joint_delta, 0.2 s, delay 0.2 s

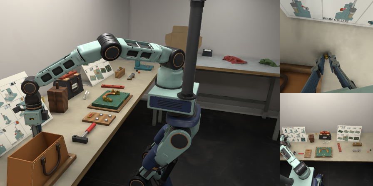R joints -54 73 -24 52 27 60 6, 511 453 26, -1 0 -100, 42 -91 0, 16. Torso joints 366. Base. Camera -178 1207 638, 27 -90 -35, -95 -30 4

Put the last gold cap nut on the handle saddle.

R496456497523490521499484 B500500500
